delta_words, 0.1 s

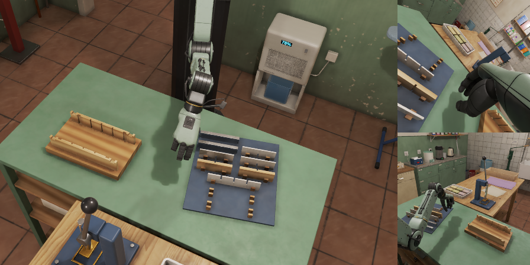R 38 1214 909, -15 99 3, -21 -1 -98, 22, tips 19 35 149, 30 76 150, 8 77 150, -13 49 80. Base. Camera 1333, 6 77 63, 100 -7 0

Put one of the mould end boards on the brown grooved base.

R right 54 down 5 near 1 ccw 1 tipleft 1 open 1t500499500m500500500r500500500 B500500500
